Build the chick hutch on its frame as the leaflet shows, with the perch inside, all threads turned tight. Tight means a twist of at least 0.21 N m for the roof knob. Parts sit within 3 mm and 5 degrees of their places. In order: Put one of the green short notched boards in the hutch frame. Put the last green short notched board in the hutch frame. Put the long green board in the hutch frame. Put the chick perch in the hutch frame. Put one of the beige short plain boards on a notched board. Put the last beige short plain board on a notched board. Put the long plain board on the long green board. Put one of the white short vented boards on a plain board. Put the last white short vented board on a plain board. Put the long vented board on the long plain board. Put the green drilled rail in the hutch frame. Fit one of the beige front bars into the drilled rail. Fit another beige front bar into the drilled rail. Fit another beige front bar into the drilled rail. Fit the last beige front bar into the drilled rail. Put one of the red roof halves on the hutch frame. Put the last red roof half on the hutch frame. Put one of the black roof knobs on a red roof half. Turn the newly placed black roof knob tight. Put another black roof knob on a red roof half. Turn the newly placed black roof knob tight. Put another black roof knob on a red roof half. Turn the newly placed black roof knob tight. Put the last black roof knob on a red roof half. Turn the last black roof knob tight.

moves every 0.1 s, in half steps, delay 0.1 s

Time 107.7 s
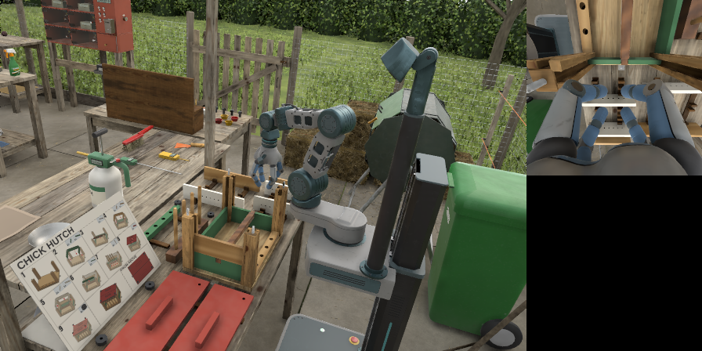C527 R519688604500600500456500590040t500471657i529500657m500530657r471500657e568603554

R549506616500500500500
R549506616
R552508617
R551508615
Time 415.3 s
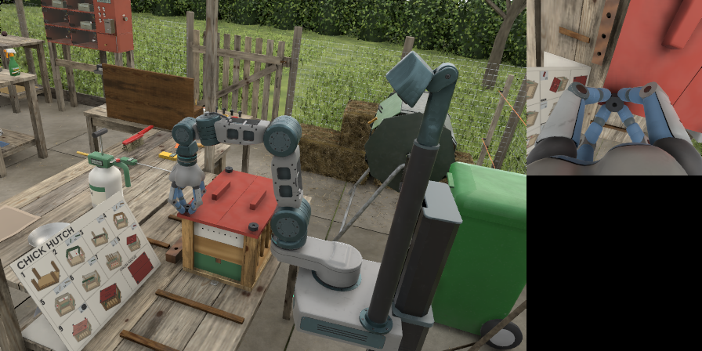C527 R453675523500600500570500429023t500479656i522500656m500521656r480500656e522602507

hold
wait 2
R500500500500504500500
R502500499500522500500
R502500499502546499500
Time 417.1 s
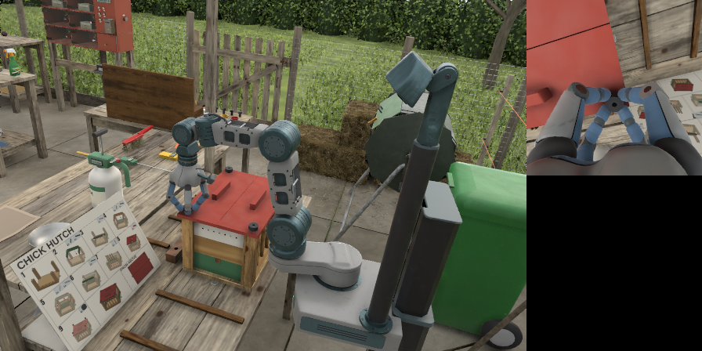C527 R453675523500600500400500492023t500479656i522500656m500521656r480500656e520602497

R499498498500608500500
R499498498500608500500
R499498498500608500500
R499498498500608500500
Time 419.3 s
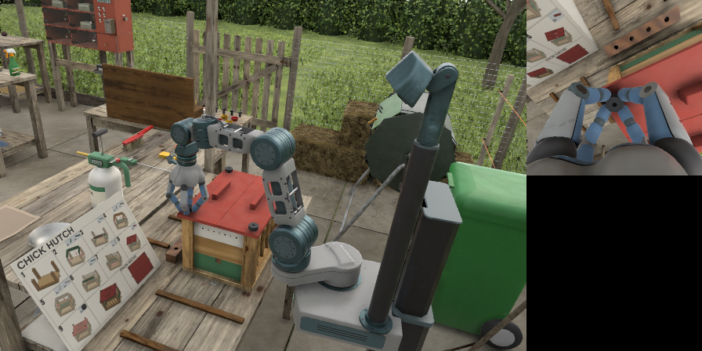C527 R453675523501600499600499498023t500479656i522500656m500521656r480500656e515604489

R500498500t500518491i469499479m500470481r531499480
R500496500501498502500t500508497i486499493m500487494r514499493
R500496500501496502500t500499500i501500500m500501500r499500500
R500496500503492501500t500497500i503500500m500503500r497500500
R500498500502474499500t500496500i504500500m500504500r496500500
R502498499500452500500t500490500i509500500m500509500r490500500
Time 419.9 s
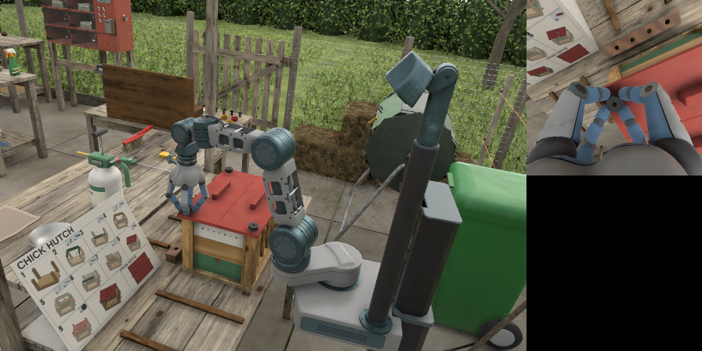C527 R453675523500600500600500502028t500477657i524500657m500524657r477500657e516604489

R501500502500426500500i510500500m500510500
R500500500500404500500i506500501m500506501
R499500498500394500500
R500500500500392500500
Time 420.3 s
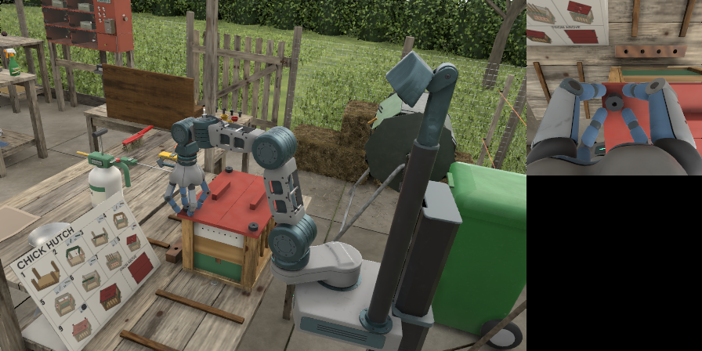C527 R453675523500600500586500552047t500467657i533500657m500533657r468500657e517603490

R501500502499392498500
R500500500499394498500t500500501
R500500500498394501500
R501500502498392501500
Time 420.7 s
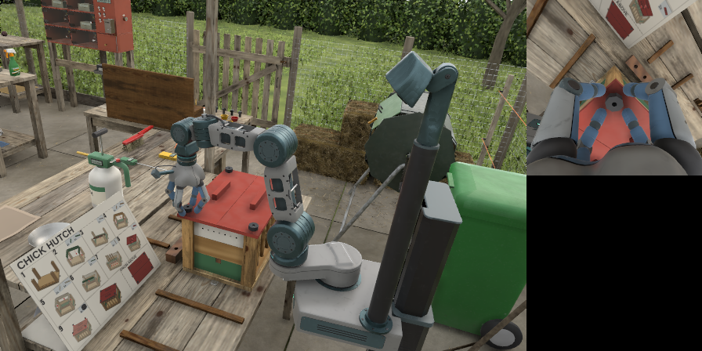C527 R453675523500600500522499598048t500467657i534500658m500533657r467500657e517603492

R501500502500392500500
R500500500500392500500
R501500497500392500500
R500500500500394500500
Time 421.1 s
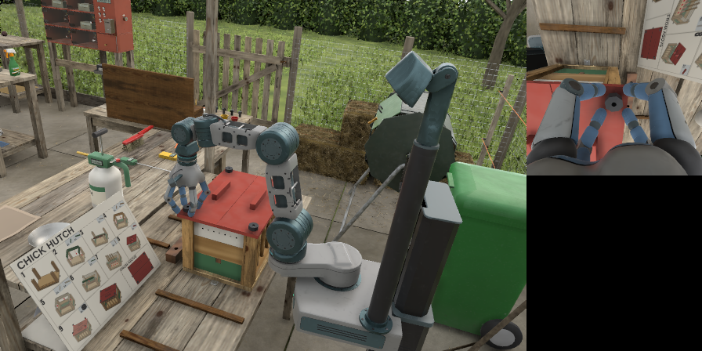C527 R453675523500600500444500583048t500467658i534500658m500533657r467500657e519602495

R501500502500394500500
R500500500500392500500e501500510
R500500500500392500500
R499500498500392500500
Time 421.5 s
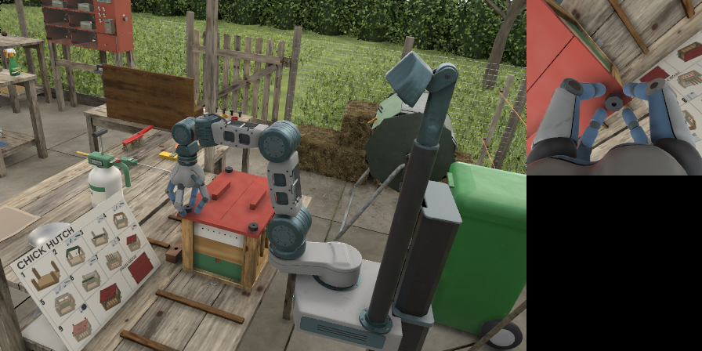C527 R453675523500600500401500517048t500467658i534500658m500533657r467500657e520602497

R501500502500392500500
R501500502499392498500
R500500500500394500500
R500500500500394500500
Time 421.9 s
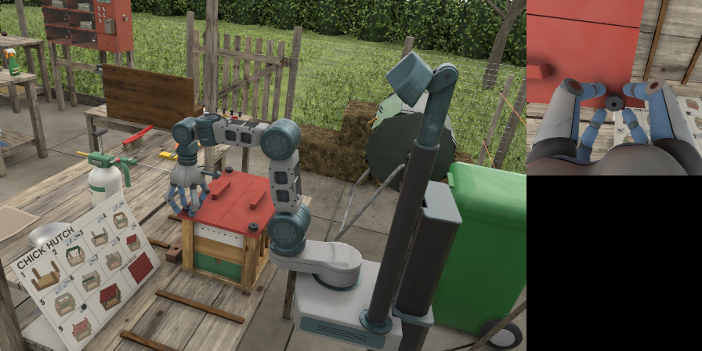C527 R453675523500600500420500439048t500467658i534500658m500533657r467500657e521602501

R500498500500392500500
R500498500500392500500
R500500500500392500500
R500500500500392500500
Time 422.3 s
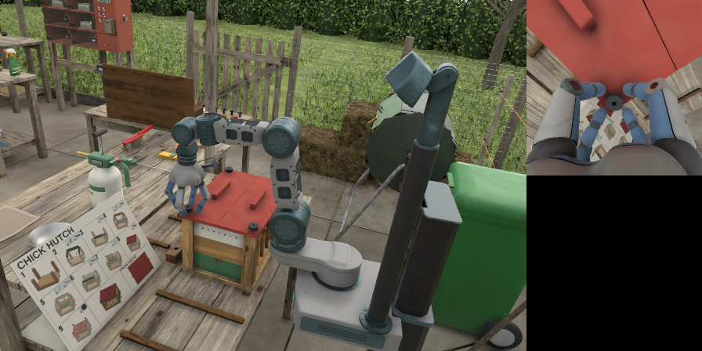C527 R453675523500600500489500401048t500467658i534500658m500533657r467500657e522602505

R500500500500394500500
R500500500500400500500
R500500500500438500500e501500504
R500500500498478501500
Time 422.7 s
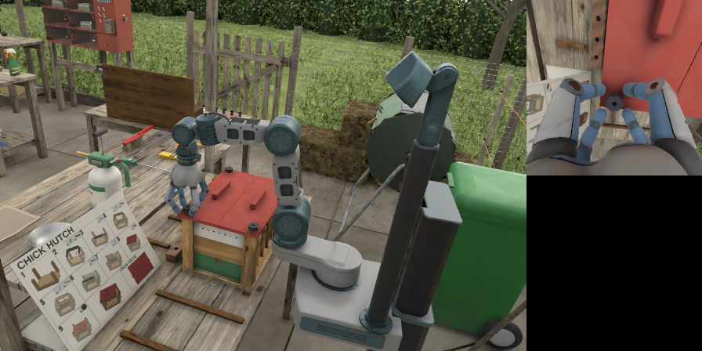C527 R453675523500600500563500422048t500467658i534500658m500533657r467500657e523602509

hold
hold
Rt500507500i493500500m500494500r505500501
Rt500513500i487500500m500488500r511500501
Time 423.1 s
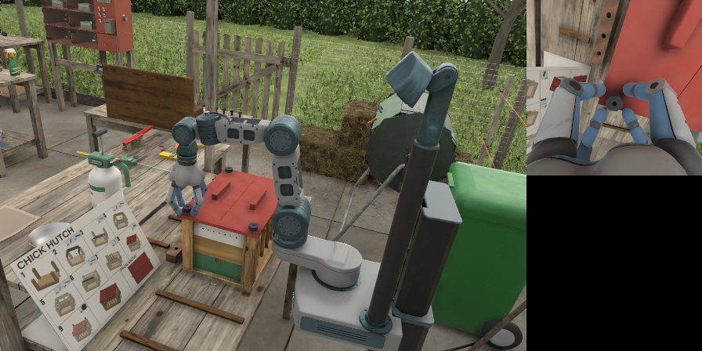C527 R453675523500600500570500429048t500467658i534500658m500533657r467500657e523602509

Rt500513500i487500500m500488500r511500500
Rt500506500i494500500m500495500r506500500
Rt500501499i499500499m500498500r506500499
Rt500511494i485500492m500486493r514500493
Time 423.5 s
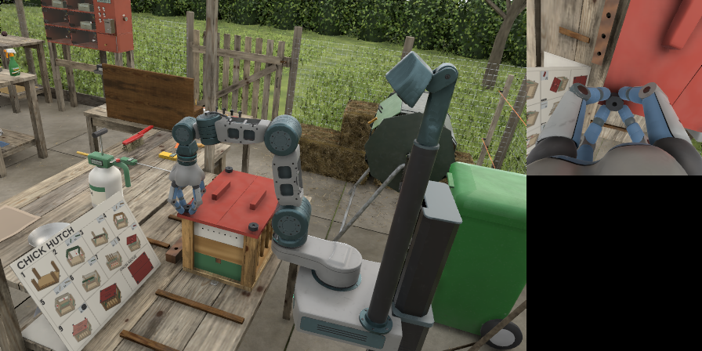C527 R453675523500600500570500428027t500477659i524500659m500524658r477500658e523602509

Rt500519490i473500485m500475486r524500487
Rt500518491i475500487m500477487r522500488
R502498499500504500500t500519490i473500485m500474486r524500486
R502498499500522500500i472500484m500474485r525500485
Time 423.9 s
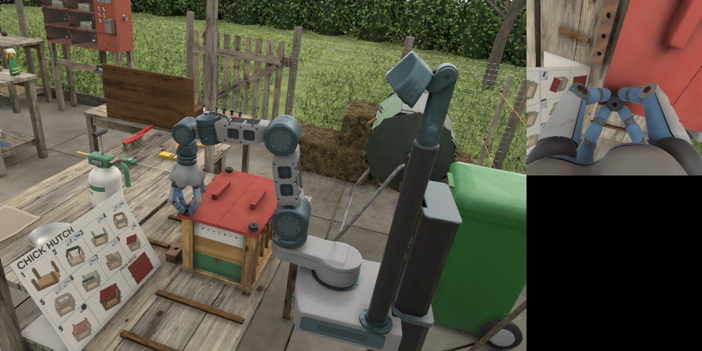C527 R453675523500600500570500428024t500479657i522500657m500522657r479500657e523602509

R502498499500546500500t500519490
R502498499502574499500t500522488i468500481m500470482r529500482
R502498499502596499500t500524487i465500478m500467479r532500480
R502498499500608500500t500526484i462500474m500464475r535500476
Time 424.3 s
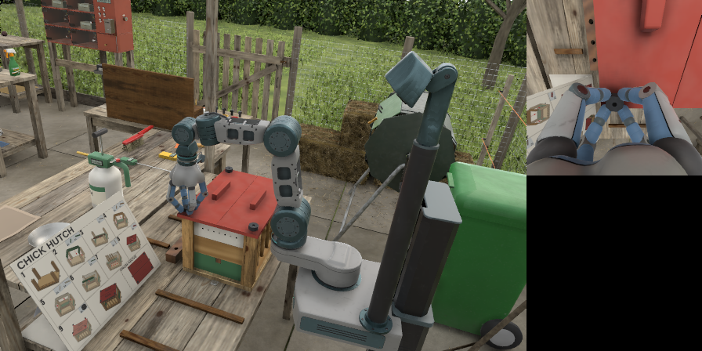C527 R453675523500600500534500406023t500479657i522500657m500521657r479500657e523602507

R499498498500610500500
R499498498500610500500t500526485
R499498498500608500500
R499498498500608500500
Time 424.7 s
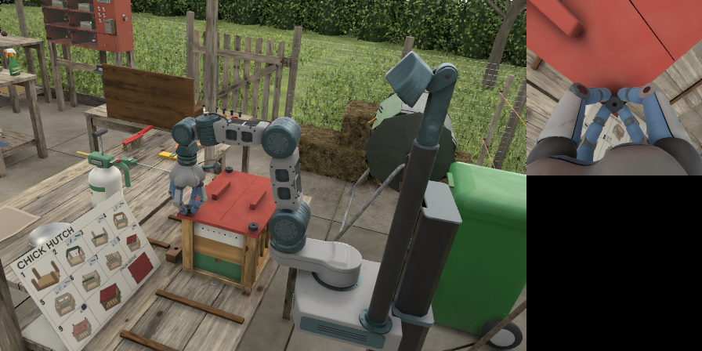C527 R453675523500600500455500411023t500479657i521500657m500521657r479500657e522602504

R499498498500608500500
R499498498500608500500
R499498498500608500500
R499498498500608500500
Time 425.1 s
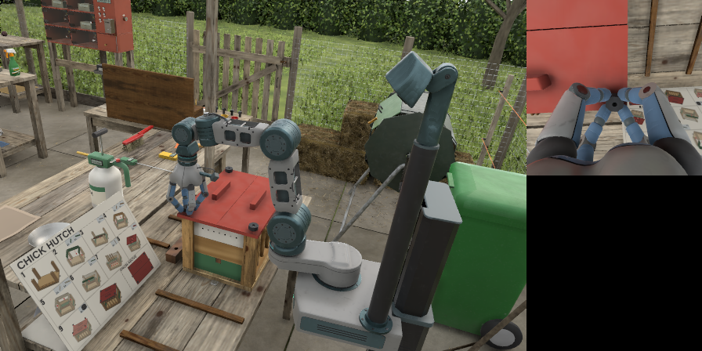C527 R453675523500600500404500471023t500479657i521500657m500521657r479500657e521602500

R499498498500610500500
R499498498500610500500
R499498498500608500500
R499498498500608500500
